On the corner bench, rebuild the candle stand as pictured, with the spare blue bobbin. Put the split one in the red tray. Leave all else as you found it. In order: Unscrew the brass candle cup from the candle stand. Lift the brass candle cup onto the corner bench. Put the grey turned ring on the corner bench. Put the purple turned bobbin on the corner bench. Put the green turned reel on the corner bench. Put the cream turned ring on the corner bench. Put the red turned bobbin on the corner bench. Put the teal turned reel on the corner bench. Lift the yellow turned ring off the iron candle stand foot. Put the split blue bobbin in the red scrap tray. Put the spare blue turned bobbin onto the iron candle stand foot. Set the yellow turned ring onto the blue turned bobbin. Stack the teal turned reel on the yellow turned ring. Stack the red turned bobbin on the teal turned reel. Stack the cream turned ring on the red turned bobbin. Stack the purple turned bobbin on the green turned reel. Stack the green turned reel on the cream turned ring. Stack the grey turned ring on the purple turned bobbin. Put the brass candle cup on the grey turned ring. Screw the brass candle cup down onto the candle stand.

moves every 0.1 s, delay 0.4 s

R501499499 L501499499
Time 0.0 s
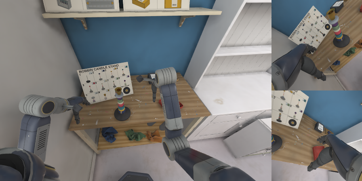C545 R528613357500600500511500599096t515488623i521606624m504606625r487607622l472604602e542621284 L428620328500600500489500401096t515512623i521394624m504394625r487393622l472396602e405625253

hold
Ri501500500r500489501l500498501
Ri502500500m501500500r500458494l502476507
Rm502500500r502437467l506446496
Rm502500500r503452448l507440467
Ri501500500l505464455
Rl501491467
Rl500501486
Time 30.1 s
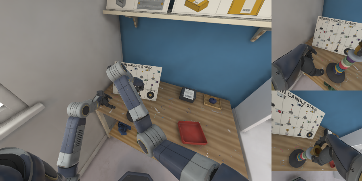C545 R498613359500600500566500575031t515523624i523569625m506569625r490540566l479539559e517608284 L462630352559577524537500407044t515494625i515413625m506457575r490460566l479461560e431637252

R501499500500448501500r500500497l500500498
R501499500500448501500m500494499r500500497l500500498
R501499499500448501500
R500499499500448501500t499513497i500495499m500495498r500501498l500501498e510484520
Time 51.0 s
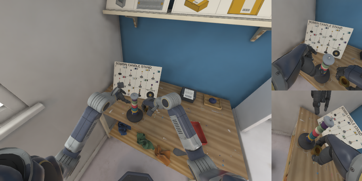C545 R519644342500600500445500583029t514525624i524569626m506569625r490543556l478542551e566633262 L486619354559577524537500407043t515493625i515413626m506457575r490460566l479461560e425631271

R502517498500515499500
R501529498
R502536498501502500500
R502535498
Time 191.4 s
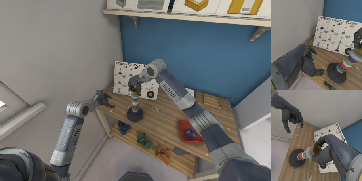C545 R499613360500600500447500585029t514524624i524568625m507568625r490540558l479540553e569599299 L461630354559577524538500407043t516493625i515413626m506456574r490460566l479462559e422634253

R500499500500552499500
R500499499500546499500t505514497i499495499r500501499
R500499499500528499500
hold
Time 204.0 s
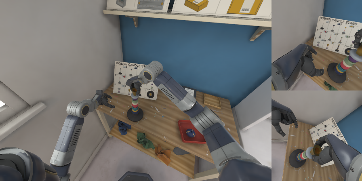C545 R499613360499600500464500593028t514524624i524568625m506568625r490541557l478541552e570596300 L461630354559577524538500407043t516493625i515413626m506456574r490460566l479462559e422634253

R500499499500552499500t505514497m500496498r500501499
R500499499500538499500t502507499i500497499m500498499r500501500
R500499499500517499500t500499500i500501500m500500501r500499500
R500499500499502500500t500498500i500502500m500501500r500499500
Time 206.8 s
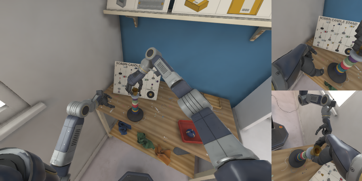C545 R499613360500600500406501467030t515523624i524569625m506569625r490541565l479539558e559581308 L461630354559577524538500407043t516493625i515413626m506456574r490460566l479462559e422634252

R500500499500552500500t502512497m500496499r500500497l500500498
R499499499500552500500l500500498e510508493
R499499499500551500500t502514497i499492499m500494499r500501497l500501498
R499499499500551500500l500501498
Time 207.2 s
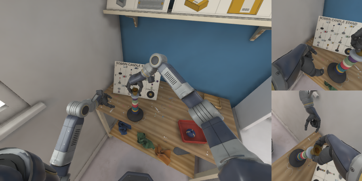C545 R499613360500600500406500534029t515524624i524569625m506569624r490541561l479540555e572593302 L461630354559577524538500407043t516493625i515413626m506456574r490460566l479462559e421634253

R499500499500551500500i499493498r500501498
R500500499500551500500t503515497l500501499
R500499500500552499500e462488512
R500499500500552499500r499501499l500501499
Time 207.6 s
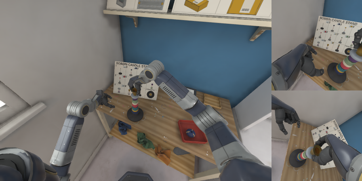C545 R499613360500600500457500590029t514524624i524568626m506568625r490541558l479540552e572595300 L461630354559577524538500407043t516493625i515413626m506456574r490460566l479462559e422634253

R500500499500552499500
R500499499500546499500t505516496r500501499
R500499499500526499500
hold
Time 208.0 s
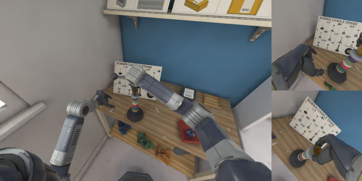C545 R499613360499600500532500595029t514524624i523567625m506568625r490542557l478542551e558592305 L461630354559577524538500407043t516493625i515413626m506456574r490460566l479462559e422634253

R501499499499501499500
hold
hold
Rt503510498i500496499m500496499
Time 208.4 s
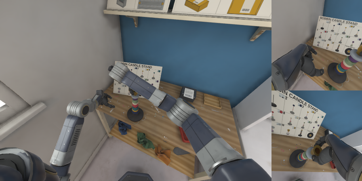C545 R500613360499600501568500573029t514524624i523568625m506568625r490543556l478542551e546589306 L461630354559577524538500407043t516493625i515413626m506456574r490460566l479462559e422634253

R500499500500499500500t501502500i500499500m500499500
R500499500500497500500t500499500i500501500m500501500e503496502
R501499499499492500500t500498500i500502500m500502500
R501500499499475500500t500497500i500504500m500504500
R502500499500458500500
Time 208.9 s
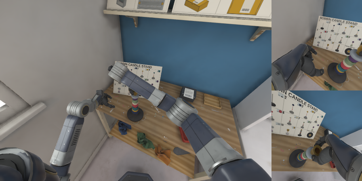C545 R499613360500600501568500573029t515524624i524568625m506568625r490543556l478542551e546589306 L461630354559577524538500407043t516493625i515413626m506456574r490460566l479462559e422634253

R503500498500451500500t500498500e544510494
R502499498500449500500m500501500r500497503l500499501
R501499499500449500500i500501500r500498506l501498505
R501499499500449500500r500499505l500498504
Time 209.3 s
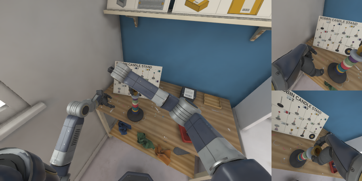C545 R499613360500600500546500589036t515521625i524572625m506572625r490543556l478542551e556592305 L461630354559577524538500407043t516493625i515413626m506456574r490460566l479462559e422634253

R501500499500449500500r500500503l500500504
R501500500500449500500r500500502l500499504
R500499500500448500500r500500502l501499504
R500499500499449501500r500500502
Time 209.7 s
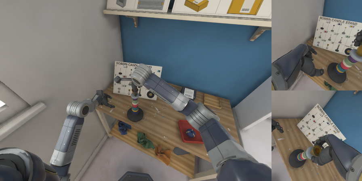C545 R499613360500600500472500596038t515520624i524573625m506573625r490540560l479540554e571595301 L461630354559577524538500407043t516493625i515413626m506456574r490460566l479462559e422634253

R500499499499449501500r500500502
R500499499500449501500t500501500r500500502e476474515
R500499499500453501500t501506499i500498500m500498499
R500499499500457500500t500502500m500499500
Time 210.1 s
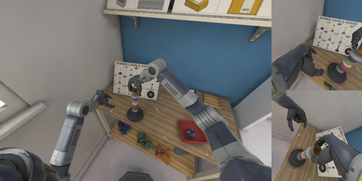C545 R499613360501600501412501548039t515520625i524574625m506573625r490540563l479539559e572593301 L461630354559577524538500407043t516493625i515413626m506456574r490460566l479462559e422634253

R500499498501467500500t500504500m500498500
R500498497501483500500t501508498i500497499m500496499r500500498l500501498
R501499498500494500500t501514497i499495499m500494498r500500497l501500497
R501499498500498500500l501500497
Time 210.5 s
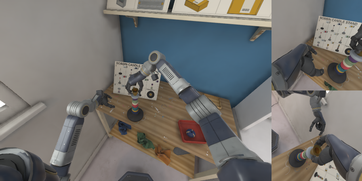C545 R499614361500600500403500478035t515522624i524573625m506572625r490540565l479539559e559581308 L461631354559577524538500407043t516493625i515413626m506456574r490460566l479462559e422634252

R500499498500508500500t501513497i500494499m500496499r500500497l501500498
R500499498500525500500i500494499m500496499r500500497l500500498
R500499498500538500500l500500498
R500499498500545500500t502513497r500500497l500500498e538527486
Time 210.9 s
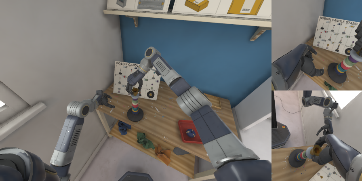C545 R499614360500600500411500455029t515525624i523570625m506568624r490540563l479539557e554577309 L461631353559577524538500407043t516493625i515413626m506456574r490460566l479462559e422634252

R500499499501545500500l500501498
R499499498501529501500r499501497l500501498
R499498499500511501500
hold
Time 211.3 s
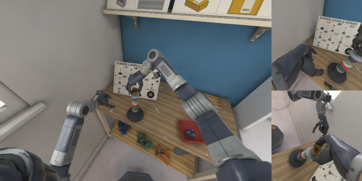C545 R499614360500600500400500494028t514525624i524569625m506568624r491540560l479539554e568588304 L461630353559577524538500407043t516493625i515413626m506456574r490460566l479462559e422634252

Rt504513497m500496499r500501499l500501499
Rt504516496i499494499m500495499
R499499498500504500500t504521494i499491498m500493498r500502499l500501499
R499499498500509500500t503522494
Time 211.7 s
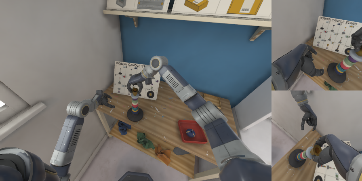C545 R499613360500600500405500530028t514525624i524569625m506568624r490541557l479540552e572591302 L461630354559577524538500407043t516493625i515413626m506456574r490460566l479462559e422634253

R499499499500511500500t503523493i499490497m499492497
R499499499500511500500t504523493
R499499498500511500500
R499499499500511500500i498490498m500492498
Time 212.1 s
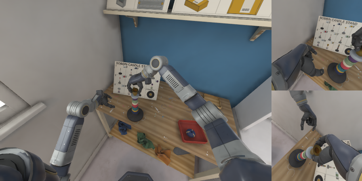C545 R499613360500600500406500534028t515525624i524569625m506567624r490542556l478542551e573592301 L461630354559577524538500407043t516493625i515413626m506456574r490460566l479462559e422634252

R499499499500511500500
R499499499500512500500
R499499499500512499500
R499499499500511499500e501498501
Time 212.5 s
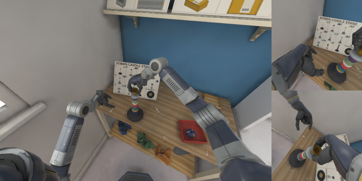C545 R499613360499600500413500550027t514525624i524568625m505567624r490543556l478542551e574593300 L461630354559577524538500407043t516493625i515413626m506456574r490460566l479462559e422634253

R499499499500511500500
R499499499500511500500
R499499499500511500500
R499499499500511499500
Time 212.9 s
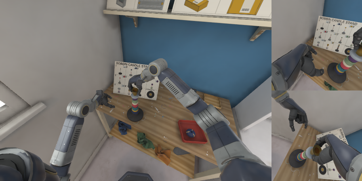C545 R499613360500600500423500564027t515525624i523568625m506567625r490543556l478542551e575594300 L461630354559577524538500407043t516493625i515413626m506456574r490460566l479462559e422634253

R499499499500512499500
R499499499500511500500
R499499499500508500500
R499499500500506499500t507523493
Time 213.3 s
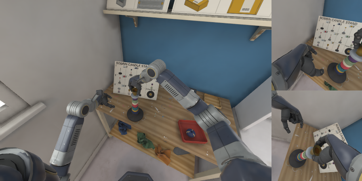C545 R499613360499600500435499576027t514525624i523568625m506567625r490543556l478542551e575594300 L461630354559577524538500407043t516493625i515413626m506456574r490460566l479462559e421634253

R499499500500504499500
R499499500500504500500
R499499500500504500500t509523493
R499499500500505500500
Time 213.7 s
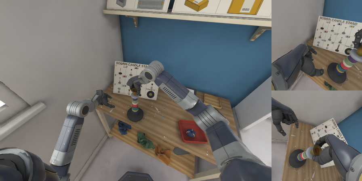C545 R499613360499600500447500585027t512525624i523568625m506567625r490543556l478542551e574594300 L461630354559577524538500407043t516493625i515413626m506456574r490460566l479462559e421634253

R499499500500507499500
R499499499500510499500e497495503
R500499500500512500500
R500499500500512500500
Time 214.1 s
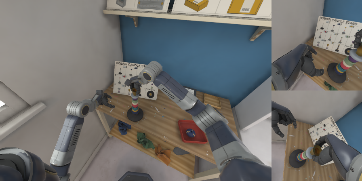C545 R499613360499600500452500588027t513525624i523568625m506567625r490543556l478542551e573594300 L461630354559577524538500407043t516493625i515413626m506456574r490460566l479462559e421634253

R500499499500497500500
Rt510524493m500491496
hold
hold
